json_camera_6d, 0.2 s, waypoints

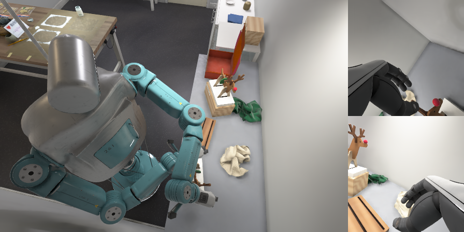R 122 173 921, 19 0 98, 97 -12 -19, 35, tips 15 22 125, 21 71 126, 4 71 125. L 118 334 724, 3 28 96, -96 -25 11, 34, tips 15 -22 125, 23 -71 126, 6 -72 126. Base. Camera 1108, 1 -50 -86
{"right": {"position": [0.122, 0.173, 0.921], "rotation": [-0.115, -0.993, 0.024, 0.975, -0.118, -0.190], "gripper": 0.035, "thumb": [0.015, 0.022, 0.125], "index": [0.021, 0.071, 0.126], "middle": [0.004, 0.071, 0.125]}, "left": {"position": [0.118, 0.334, 0.724], "rotation": [-0.271, 0.926, -0.264, -0.962, -0.251, 0.108], "gripper": 0.034, "thumb": [0.015, -0.022, 0.125], "index": [0.023, -0.071, 0.126], "middle": [0.006, -0.072, 0.126]}, "base": [0.000, 0.000, 0.000]}

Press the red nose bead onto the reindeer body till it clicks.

{"done": true}
